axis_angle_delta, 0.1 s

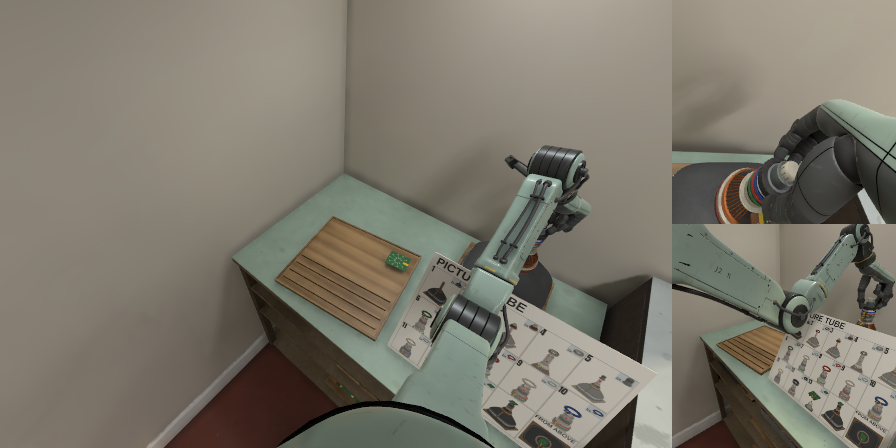R 788 -208 263, 1 2 -100, 67 -74 0, 44, tips 19 23 149, 31 86 150, 8 87 150, -13 51 67. Base. Camera 102 34 819, 62 30 -72, 43 -90 0

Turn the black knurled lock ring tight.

position: 0.0 0.1 0.0; rotation: -0.02 0.04 -1.00 20.5; gripper: 3.0; thumb: 0.2 1.9 -0.4; index: -0.2 -1.0 -0.2; middle: 0.0 -0.8 -0.2; ring: 0.0 0.0 0.0
base: 0.0 0.0 0.0
